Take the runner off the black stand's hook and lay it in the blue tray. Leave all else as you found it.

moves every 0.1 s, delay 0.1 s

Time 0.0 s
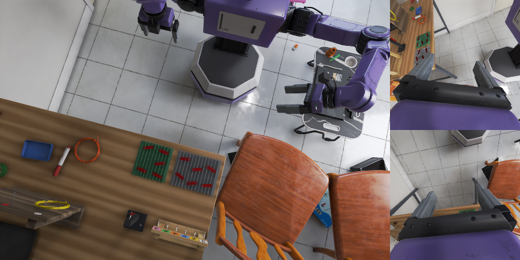C581 R471698362500600500597500475094e450687431 L574708308420559515546543577094e662710363

hold
B502500496
B507500486
B514500472
R498501499 L498501498 B520499458
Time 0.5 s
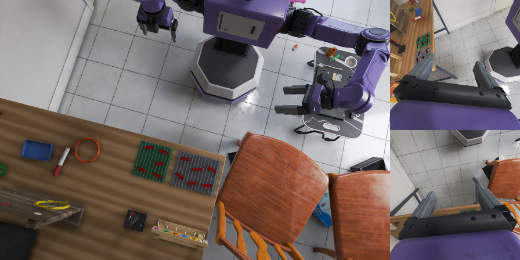C581 R468698363500600500596500471094e449687432 L569708306421558517549544576094e658711357

L497501498 B526499445
B532498434
R499500501 B536498427
B538497421
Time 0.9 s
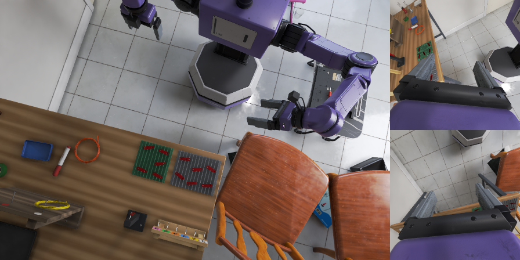C581 R455698367500600500591500458094e447687437 L546708296424558529559544568094e645710337

L498500500 B539497420
B539497420
R499500501 B538497425
B535498430
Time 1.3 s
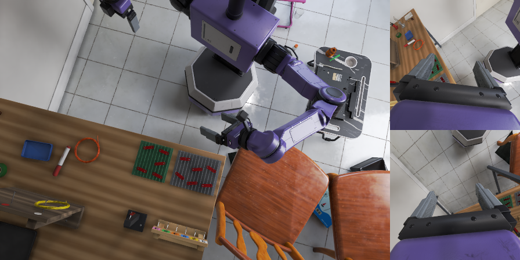C581 R436698377500600500579500439094e444687448 L509708287433559545573543553094e615710306

B531498439
B525499449
L502499501 B518499461
R502499500 B511499476
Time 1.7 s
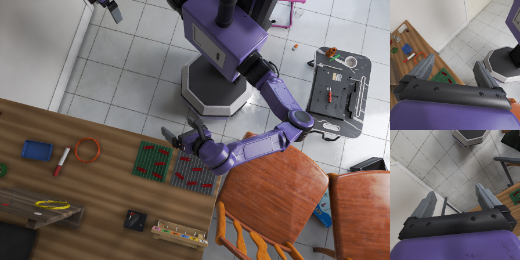C581 R423699388500600500567500426094e443687457 L479708286442559556581543539094e583710283

L503499500 B506499490
R502499499 B508500507
L502500499 B515500524
R499501497 L501501498 B526500540
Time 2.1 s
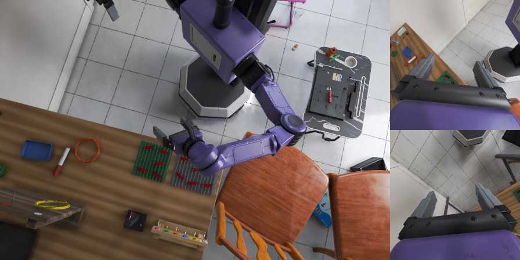C581 R421698385500600499567500426094e440687453 L478707284441559556581544539094e581710281

B537501554
L500501497 B545502567
R500500497 B550503576
L502500498 B553504579
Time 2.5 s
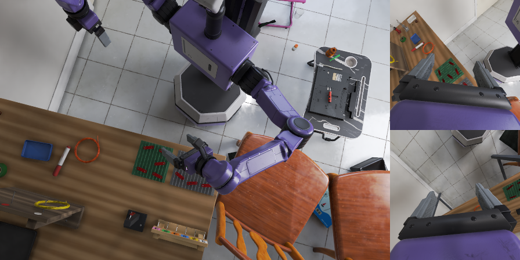C581 R414699358500600500577500436094e426687434 L485708266434559547575543550094e586711279

L502500500 B554504580
B552504576
B548503569
B541502559
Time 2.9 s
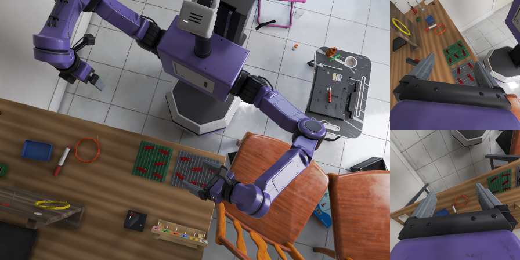C581 R412699313500600500590500456094e405687385 L502708240425559530561543567094e599711277

B532502546
L499499502 B521501531
R500499503 B510501514
R499499504 L498499502
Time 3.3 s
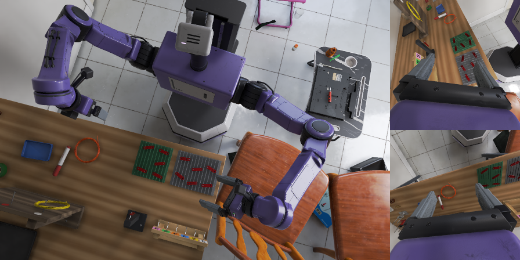C581 R414699295500600500594500465094e400687367 L511708231422558523554543572094e604711277

hold
L499499501
hold
hold
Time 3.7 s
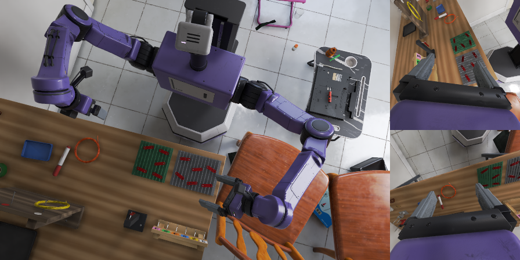C581 R413698296500600500594500465094e400687366 L510708232422559523554543572094e603711277

hold
hold
R502505493498501496500 B500500500
R505511486496502492500
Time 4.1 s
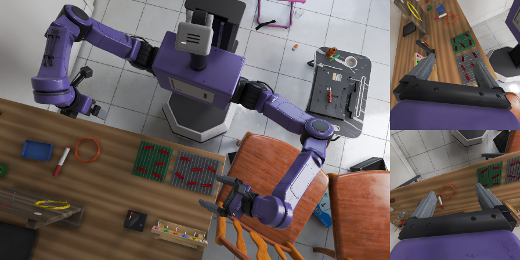C581 R413698296500600500594500465094e400687367 L510708232422559523554543572094e603711277

R509519477493504487500
R512523471492507483500
R514523469491509480500
R515522469491510478500
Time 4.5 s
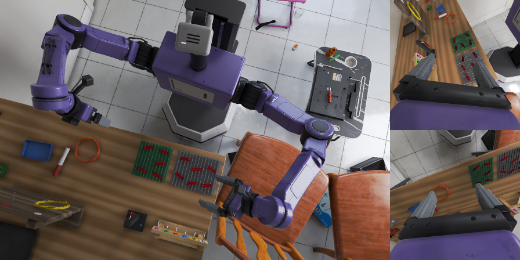C581 R417705288516598492590482460094e391695361 L510708232422559523554543572094e603711277

R516519470492510478500e476530492
R516518472493511477497
R515516473494511478500
R515515474495512478497
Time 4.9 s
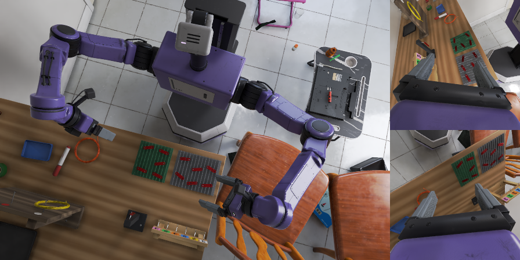C581 R422711278538591481577458452091e384704359 L510708232422559523554543572094e603710277

R515513476495512478500
R515512477496513478497
R514511477496513478500
R514510478497513478496
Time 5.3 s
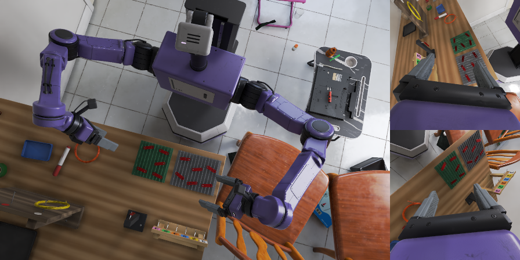C581 R427715271555579471558439445085e380710360 L510708232422559523554543572094e603710277

R513510478498513478500
R513509479498514478496
R513508479499514478500
R513508480499514478495
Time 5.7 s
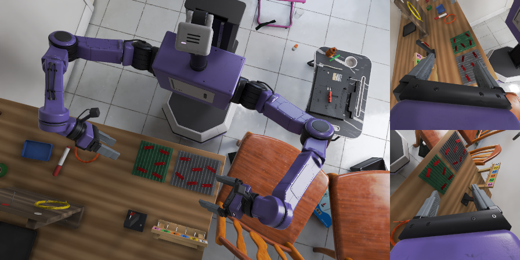C581 R431718264566563460533427440077e377716361 L510708232422559523554543572094e603710277

R512507480499514479500
R511507480499515479496e493518505
R511507480500515479500
R511507481500515479495
